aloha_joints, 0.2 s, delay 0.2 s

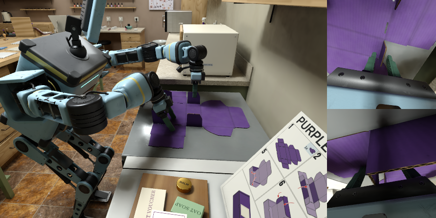R joints 132 29 -94 105 -112 80 -106, 591 -88 19, 49 3 -87, -8 100 -1, 92. L joints 133 14 -89 50 96 -96 41, 674 141 59, 1 -4 -100, -8 100 -4, 30. Torso joints 286. Base. Camera 683 -837 491, -15 87 -48, 98 17 0
[2.328, 0.246, -1.554, 0.868, 1.677, -1.678, 0.711, 0.27, 2.301, 0.502, -1.638, 1.835, -1.955, 1.391, -1.843, 0.84, 0.286, 0.000, 0.000, 0.000]

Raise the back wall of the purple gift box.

[2.326, 0.239, -1.554, 0.858, 1.676, -1.677, 0.707, 0.27, 2.287, 0.501, -1.660, 1.853, -1.997, 1.384, -1.819, 0.84, 0.286, 0.000, 0.000, 0.000]
